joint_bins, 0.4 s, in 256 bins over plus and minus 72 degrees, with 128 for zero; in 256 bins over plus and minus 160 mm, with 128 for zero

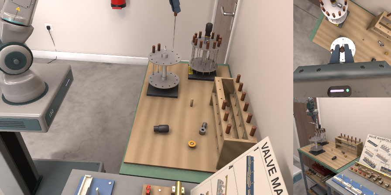R joints -38 24 -24 80 16 59 -19, 622 229 378, 30 17 -94, 50 -87 0, 11. Torso joints 541. Camera 554 -733 691, -4 79 -61, 100 5 0

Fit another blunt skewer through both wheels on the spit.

117 128 126 136 126 120 136 0 128
